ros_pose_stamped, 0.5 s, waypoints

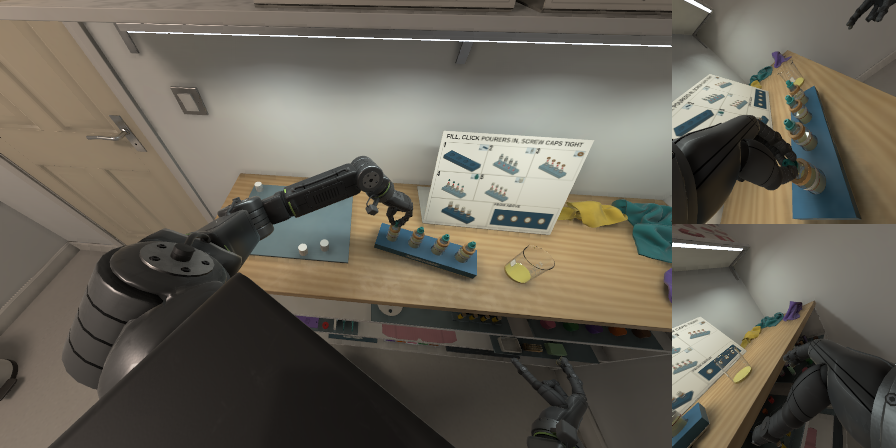R 410 -272 920, 77 54 -34, 57 -82 -1, 81, tips 13 -10 103, 20 89 104, 6 90 105, -8 34 56, -18 33 50. L 546 136 959, 2 -8 -100, -61 79 -7, 5, tips 13 -28 104, 20 -44 105, 5 -48 104, -8 -35 49, -19 -34 44. Base. Head 36 52. Camera 110 43 1475, 50 36 -79, 59 -81 0
right_pose: {position: {x: 0.4098, y: -0.2723, z: 0.9196}, orientation: {x: -0.781, y: -0.243, z: -0.549, w: 0.174}}
right_gripper: {position: 0.0806}
right_thumb: {thumb_x: 0.0127, thumb_y: -0.0102, thumb_z: 0.1029}
right_index: {index_x: 0.0197, index_y: 0.0889, index_z: 0.1043}
right_middle: {middle_x: 0.0056, middle_y: 0.0896, middle_z: 0.1053}
right_ring: {ring_x: -0.0083, ring_y: 0.0338, ring_z: 0.0555}
right_little: {little_x: -0.0176, little_y: 0.0332, little_z: 0.0500}
left_pose: {position: {x: 0.5464, y: 0.1359, z: 0.9591}, orientation: {x: 0.322, y: -0.946, z: 0.040, w: 0.002}}
left_gripper: {position: 0.0049}
left_thumb: {thumb_x: 0.0126, thumb_y: -0.0284, thumb_z: 0.1043}
left_index: {index_x: 0.0198, index_y: -0.0442, index_z: 0.1051}
left_middle: {middle_x: 0.0049, middle_y: -0.0478, middle_z: 0.1039}
left_ring: {ring_x: -0.0084, ring_y: -0.0351, ring_z: 0.0487}
left_little: {little_x: -0.0185, little_y: -0.0343, little_z: 0.0441}
base: {forward: 0.0000, left: 0.0000, turn_left: 0.000}
head: {pan: 0.626, tilt: 0.910}

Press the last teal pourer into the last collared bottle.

right_pose: {position: {x: 0.4114, y: -0.2705, z: 0.9191}, orientation: {x: -0.781, y: -0.243, z: -0.548, w: 0.174}}
right_gripper: {position: 0.0517}
right_thumb: {thumb_x: 0.0127, thumb_y: 0.0088, thumb_z: 0.1045}
right_index: {index_x: 0.0196, index_y: 0.0696, index_z: 0.1054}
right_middle: {middle_x: 0.0055, middle_y: 0.0733, middle_z: 0.1053}
right_ring: {ring_x: -0.0084, ring_y: 0.0337, ring_z: 0.0551}
right_little: {little_x: -0.0180, little_y: 0.0331, little_z: 0.0506}
left_pose: {position: {x: 0.5462, y: 0.1365, z: 0.9557}, orientation: {x: 0.323, y: -0.946, z: 0.038, w: 0.006}}
left_gripper: {position: 0.0084}
left_thumb: {thumb_x: 0.0126, thumb_y: -0.0263, thumb_z: 0.1044}
left_index: {index_x: 0.0199, index_y: -0.0462, index_z: 0.1052}
left_middle: {middle_x: 0.0048, middle_y: -0.0498, middle_z: 0.1039}
left_ring: {ring_x: -0.0089, ring_y: -0.0354, ring_z: 0.0490}
left_little: {little_x: -0.0183, little_y: -0.0343, little_z: 0.0440}
base: {forward: -0.0001, left: 0.0000, turn_left: 0.000}
